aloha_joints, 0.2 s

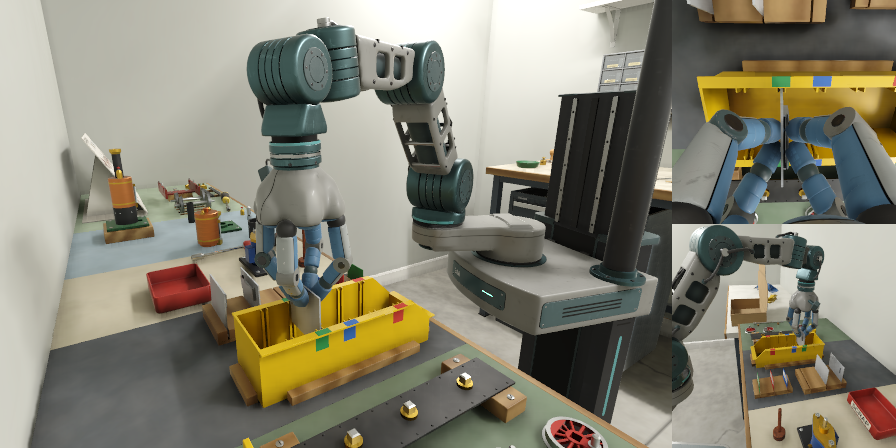R joints 13 -51 30 70 -3 81 -110, 570 240 971, -3 -1 -100, -88 48 2, 11, tips 0 -14 157, 16 0 156, 0 16 157, -14 0 156. Torso joints 530. Base. Camera 644 684 1188, -25 -93 -28, -97 26 -1
[0.224, -0.881, 0.530, 1.228, -0.058, 1.409, -1.927, 0.07, 0.000, -0.014, 0.157, 0.016, 0.000, 0.156, 0.000, 0.016, 0.157, -0.014, 0.000, 0.156, 0.530, 0.000, 0.000, 0.000]

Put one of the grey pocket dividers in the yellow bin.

[0.243, -0.907, 0.549, 1.272, -0.043, 1.345, -1.935, 0.00, 0.000, -0.005, 0.153, 0.002, 0.000, 0.149, 0.002, 0.002, 0.150, -0.002, 0.000, 0.149, 0.530, 0.000, 0.000, 0.000]
